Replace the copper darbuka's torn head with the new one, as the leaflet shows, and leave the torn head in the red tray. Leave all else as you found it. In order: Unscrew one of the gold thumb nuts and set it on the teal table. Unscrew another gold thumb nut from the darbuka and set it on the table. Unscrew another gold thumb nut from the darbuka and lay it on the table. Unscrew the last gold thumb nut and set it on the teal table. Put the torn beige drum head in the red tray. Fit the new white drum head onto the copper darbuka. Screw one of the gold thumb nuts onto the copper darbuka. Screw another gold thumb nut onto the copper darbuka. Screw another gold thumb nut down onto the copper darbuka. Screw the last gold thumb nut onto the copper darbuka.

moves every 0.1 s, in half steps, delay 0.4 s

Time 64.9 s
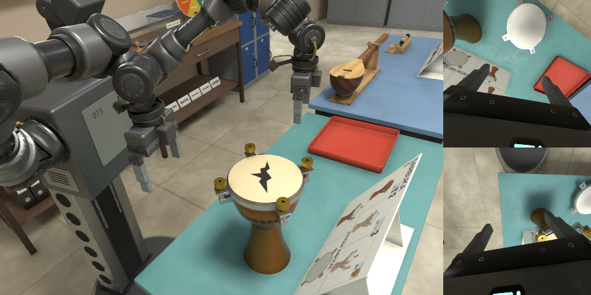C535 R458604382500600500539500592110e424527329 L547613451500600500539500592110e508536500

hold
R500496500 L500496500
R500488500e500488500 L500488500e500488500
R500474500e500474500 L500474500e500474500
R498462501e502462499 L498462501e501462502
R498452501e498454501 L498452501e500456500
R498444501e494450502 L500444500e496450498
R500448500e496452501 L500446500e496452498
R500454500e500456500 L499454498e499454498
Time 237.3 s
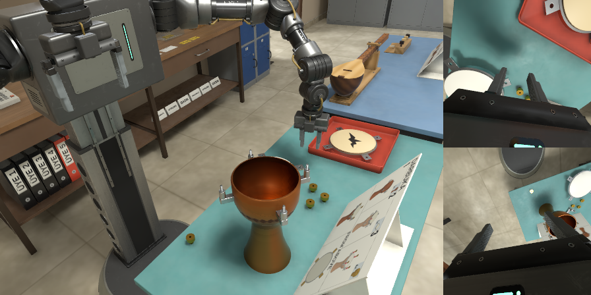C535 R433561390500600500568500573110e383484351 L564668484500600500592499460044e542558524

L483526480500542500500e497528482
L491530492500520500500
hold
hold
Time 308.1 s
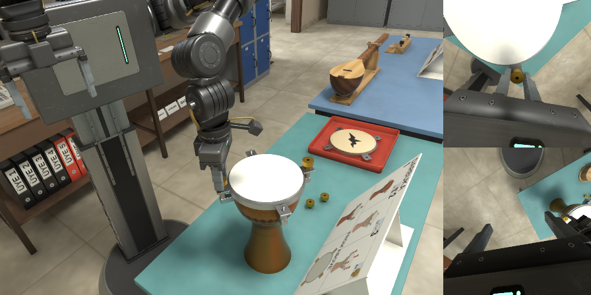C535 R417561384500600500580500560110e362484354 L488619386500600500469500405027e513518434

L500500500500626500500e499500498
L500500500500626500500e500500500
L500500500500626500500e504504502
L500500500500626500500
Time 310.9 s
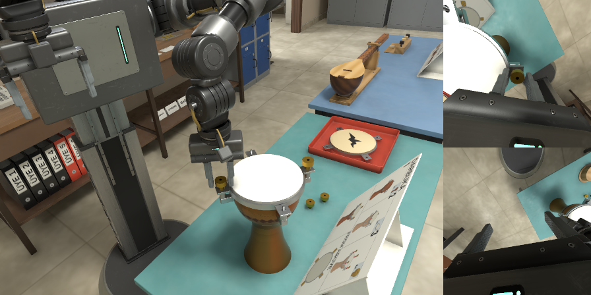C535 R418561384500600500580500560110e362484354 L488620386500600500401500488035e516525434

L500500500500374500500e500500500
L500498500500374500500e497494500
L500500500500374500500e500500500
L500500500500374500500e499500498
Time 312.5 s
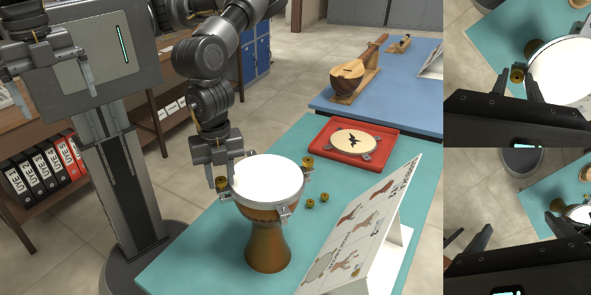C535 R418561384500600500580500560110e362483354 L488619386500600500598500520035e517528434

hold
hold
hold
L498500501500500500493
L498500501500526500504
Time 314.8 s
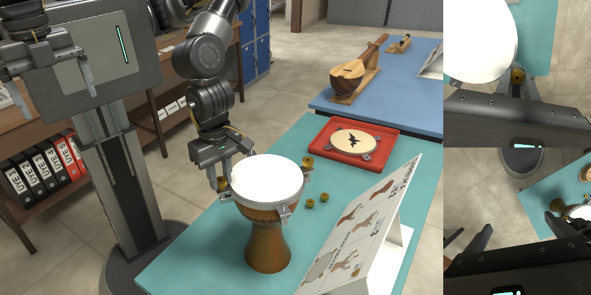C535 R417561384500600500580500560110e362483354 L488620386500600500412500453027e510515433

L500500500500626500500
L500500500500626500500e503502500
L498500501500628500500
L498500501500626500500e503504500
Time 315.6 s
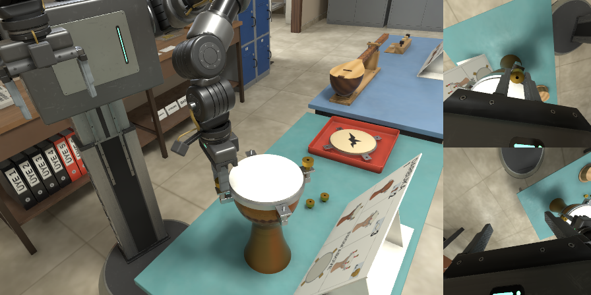C535 R418561384500600500580500560110e362484354 L488620386500600500472500596027e510515433

hold
L503500500500472500500
L503500500500426500500
L500500500500388500500
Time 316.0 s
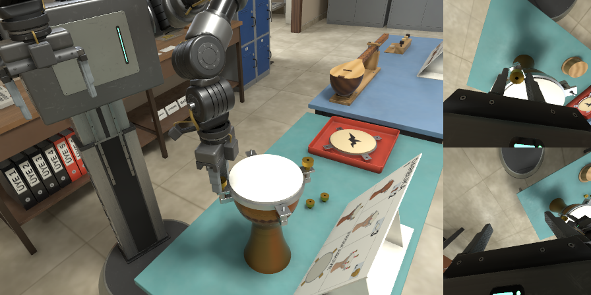C535 R417561384500600500580500560110e362484354 L488620386500600500538500592037e509514433

L500500500500374500500
L500500500500374500500
L500500500500374500500
L500500500500374500500
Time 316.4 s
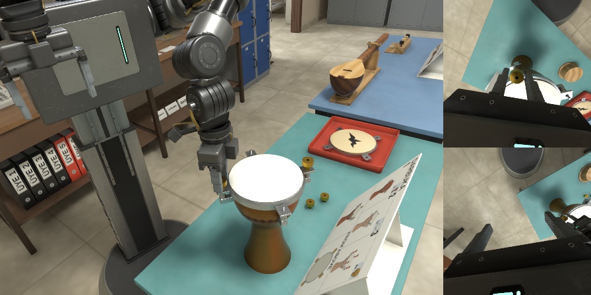C535 R417561384500600500580500560110e362484354 L488620386500600500518500598035e510515433

L500500500500376500500
L500500500500374500500
L498500501500374500500e507520500
L500500500500374500500
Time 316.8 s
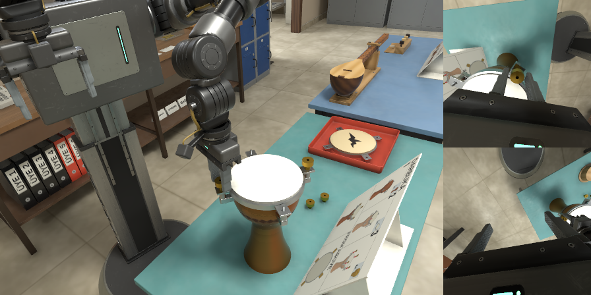C535 R417561384500600500580500560110e362484354 L488620386500600500435500576035e514521434

L500500500500374500500e503506500
L500500500500374500500e499504498
L500498500502374499500e500500500
L498500501500374500500e500500500
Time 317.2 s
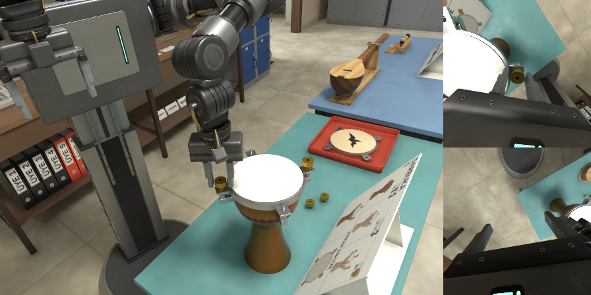C535 R418561384500600500580500560110e362484354 L488620386500600500400500498035e517526435

L500500500500372500500
L500500500500374500500e496494498
L500500500500374500500
L500498500500376500500e497494500
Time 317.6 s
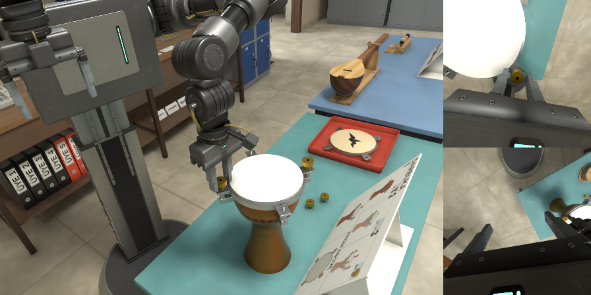C535 R417561384500600500580500560110e362484354 L488620386500600500437500422035e517528435

L500500500500374500500e501500502
L500500500500374500500e501498502
L498500501500374500500e500498500
L500500500500376500500e500500500
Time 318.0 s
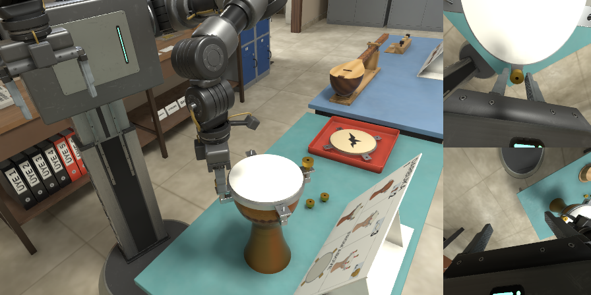C535 R418561384500600500580500560110e362484354 L488620386500600500521500402035e517528434

L500500500500374500500e501498502
L500500500498398501500
L500498500498446501500
hold
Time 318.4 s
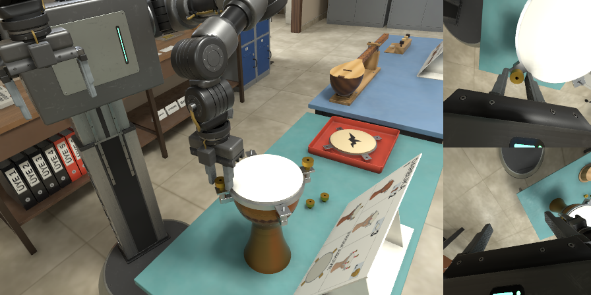C535 R417561384500600500580500560110e362484354 L488620386500600500589500454035e517528434

hold
hold
L498500501500500500486
hold
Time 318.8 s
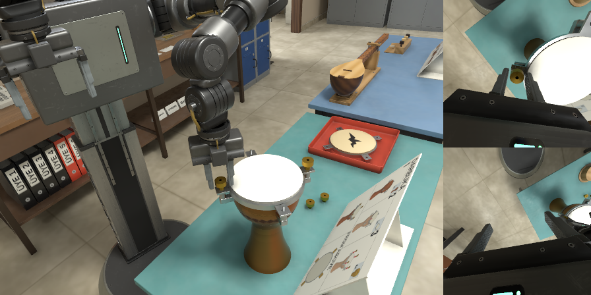C535 R417561384500600500580500560110e362484354 L488620386500600500598500520035e518528435

hold
hold
L500500500500508500500
L500500500500550500495e493486498
L500500500502596499500
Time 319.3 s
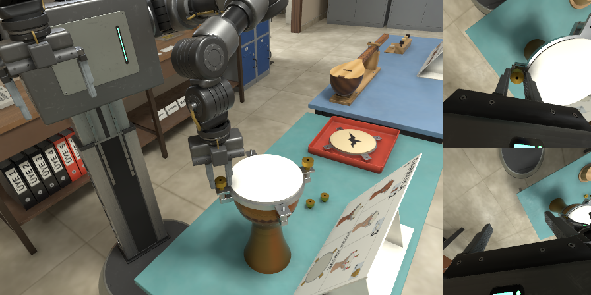C535 R417561384500600500580500560110e362484354 L488620386500600500598500520026e518529435

L500500500502620499500
L500500500502626499500e485470496
L500500500500626500500
L500500500500626500500
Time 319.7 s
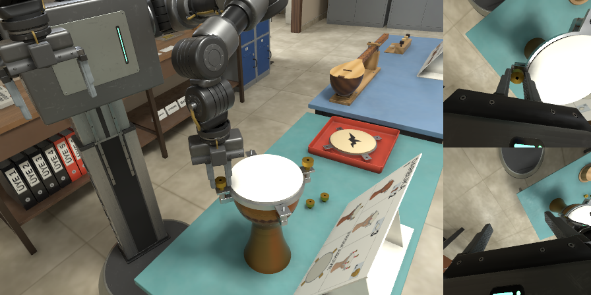C535 R417561384500600500580500560110e362484354 L488620386500600500600500507026e517528435

L501500502500626500500e485474496
L501500502500626500500
L501500502499626498500
L500500500499626498500
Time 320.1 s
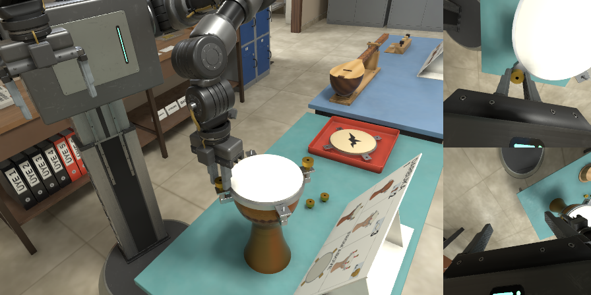C535 R417561384500600500580500560110e362484354 L488620386500600500571500429025e515522434

L500500500499626498500e490488497
L500500500500626500500
L501500502500626500500e498496501
L501500502500626500500e504506502
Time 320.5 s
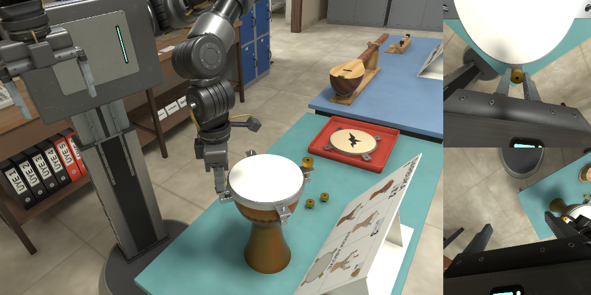C535 R417561384500600500580500560110e362483354 L488620386500600500490500400025e512517433

L501500502499626498500
L501500502499626498500e502504499
L501500502500626500500
L503500500500626500500e502504499
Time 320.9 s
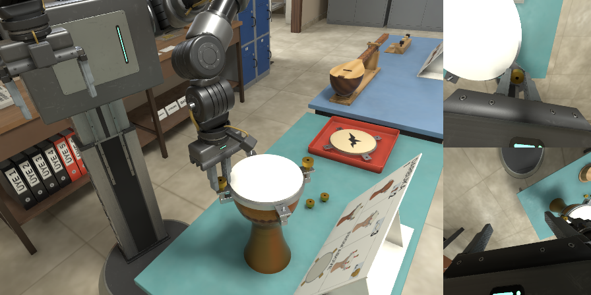C535 R417561384500600500580500560110e362484354 L488620386500600500423500436025e510515433

L502500499500628500500
L502500499500628500500e500502500
L503500500500626500500e500500500
L503500500500626500500e506508501
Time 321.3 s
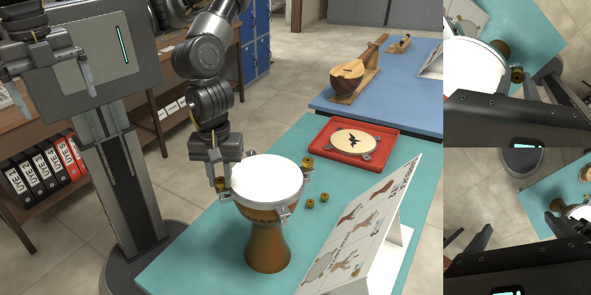C535 R417561384500600500580500560110e362483354 L488620386500600500404500528025e511516433

L503500500500626500500
L503500500499618498510
L503500500499578498500
hold
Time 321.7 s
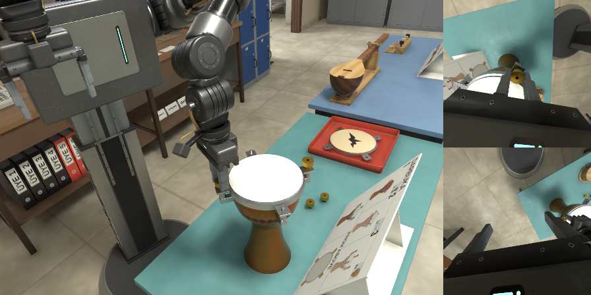C535 R417561384500600500580500560110e362484354 L488620386500600500462500592025e511516433

L500500500500506500500
L500500500500492500500
L500500500500450500500
L500500500500404500500
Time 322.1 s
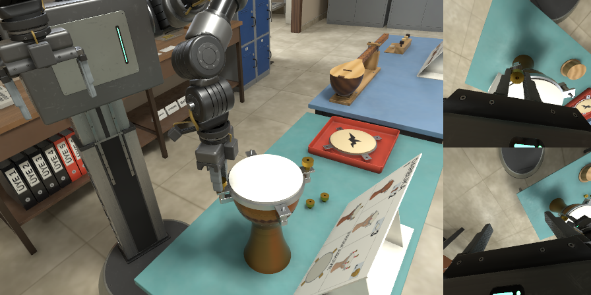C535 R417561384500600500580500560110e362484354 L488620386500600500536500593032e509514433

L500500500500380500500
L500500500500374500500
L500500500500374500500
L498500501500374500500
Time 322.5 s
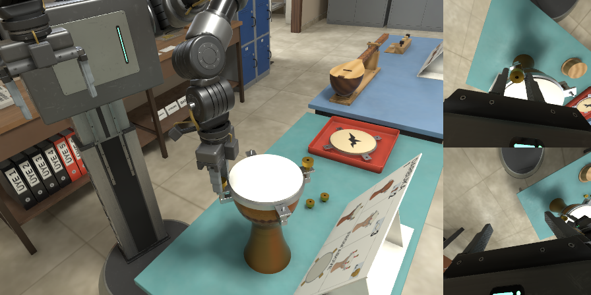C535 R418561384500600500580500560110e362484354 L488620386500600500527500596035e510514433

L498500501500374500500
L500500500500372500500e512522503
L500500500500372500500
L500500500500374500500
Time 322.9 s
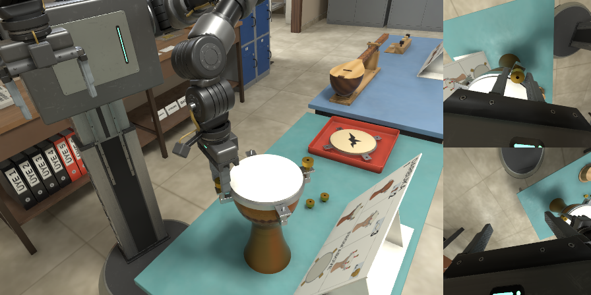C535 R418561384500600500580500560110e362484354 L488620386500600500454500589035e514520434

L500500500500374500500
L500500500500376500500e503508500
L500500500500374500500e500500500
L498500501500374500500e496494498
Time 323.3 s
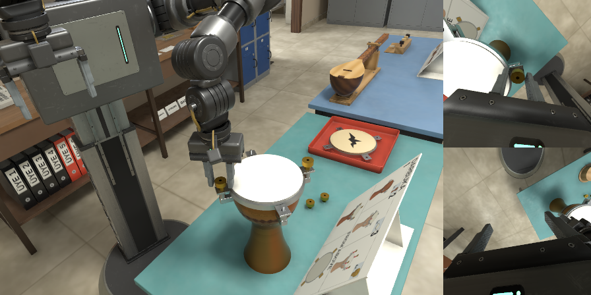C535 R417561384500600500580500560110e362484354 L488620386500600500400500510035e516525434

L498500501500374500500e500500500
L500500500500374500500e499502498
L502500499500374500500e500500500
L500500500500374500500e500502500
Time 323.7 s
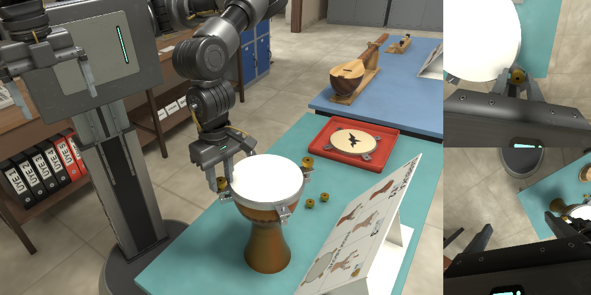C535 R418561384500600500580500560110e362484354 L488620386500600500429500429035e517528435

L500500500500372500500e496494498
L500500503500374500500
L500498500500376500500e500498500
L500500500501374502500e500500500
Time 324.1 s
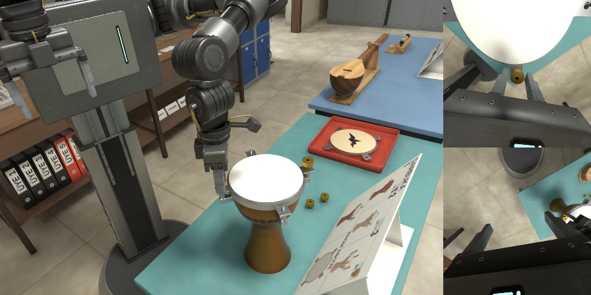C535 R417561384500600500580500560110e362484354 L488620386500600500510500400035e517528435

L500500500500374500500e496496498
L501500502500380500500e501498502
L500500500500422500500
L500498500
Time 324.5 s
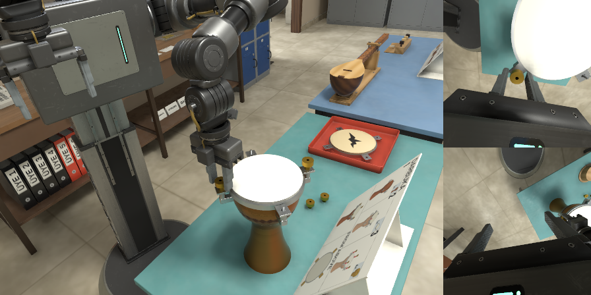C535 R417561384500600500580500560110e362484354 L488620386500600500583500444035e518528435

hold
hold
L500500500500500500485
hold
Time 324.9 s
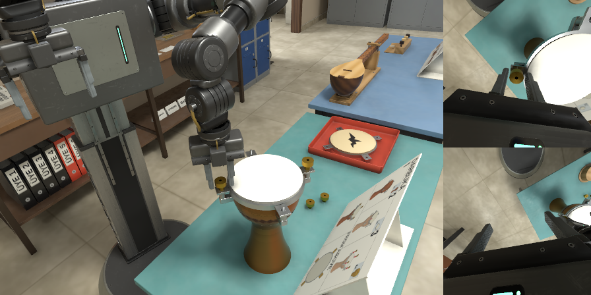C535 R417561384500600500580500560110e362483354 L488620386500600500598500518035e517528434

hold
hold
hold
hold
L501500502500526500500
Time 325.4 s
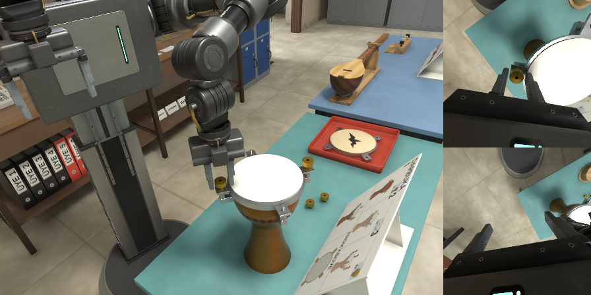C535 R417561384500600500580500560110e362484354 L488620386500600500598500520033e517528434

L501500502500572500500e496484501
L501500502500610500500
L501500502500622500500e489474498
L501500502500626500500
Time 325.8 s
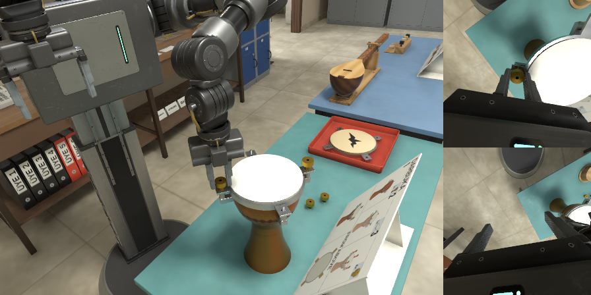C535 R417561384500600500580500560110e362484354 L488620386500600500598500519027e517528434

L501500502500626500500e485472496
L501500502500624500500
L501500502500624500500
L503500500499624498500e479470495
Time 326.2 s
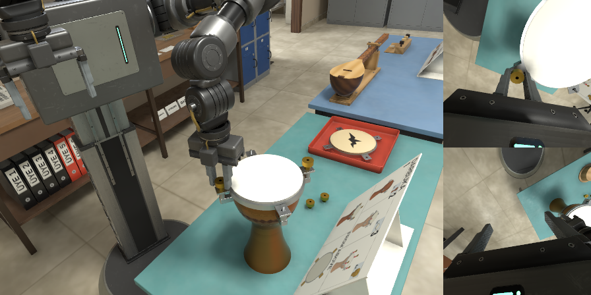C535 R417561384500600500580500560110e362484354 L488620386500600500585500448027e516524434

L503500500499624498500
L503500500499626498500e490488497
L503500500499626498500
L503500500500624500500e500500500
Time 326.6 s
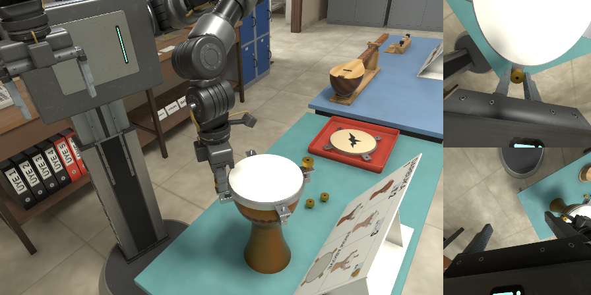C535 R417561384500600500580500560110e362484354 L488620386499600500526500403027e513519434

L501500502500624500500
L501500502500624500500e503504500
L501500502499624498500
L502500499500624500500e503504500
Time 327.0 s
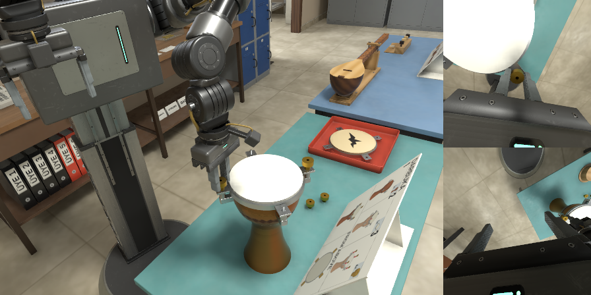C535 R417561384500600500580500560110e362484354 L488620386500600500433500425027e511516433

L502500499500626500500e502506499
L503500500500606500500e506508501
L501500502500574500500
L501500502500550500500
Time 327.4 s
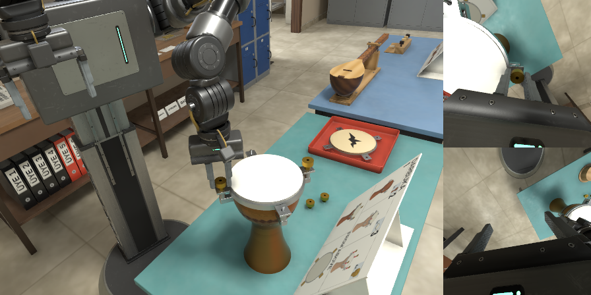C535 R417561384500600500580500560110e362484354 L488620386500600500400500491027e511516433

L501500502500542500500
L501500502500540500500
L501500502500540500500
L501500502500534500500e503504500
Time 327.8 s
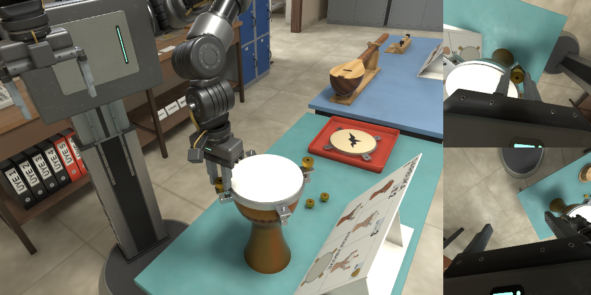C535 R417561384500600500580500560110e362483354 L488620386500600500420500560027e511516433

L501500502500524500500
L500500500500490500500e497496500
hold
hold
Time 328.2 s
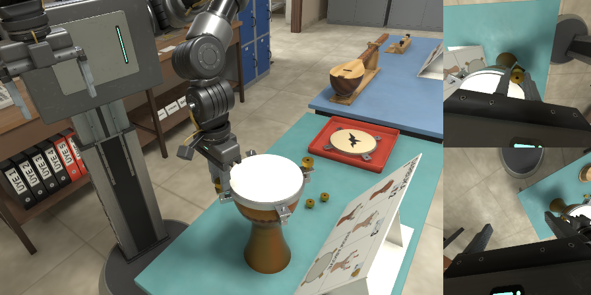C535 R417561384500600500580500560110e362484354 L488620386500600500443500582027e510515433

hold
hold
L500500500500514500500e506508501
L500500500500526500500e510512503
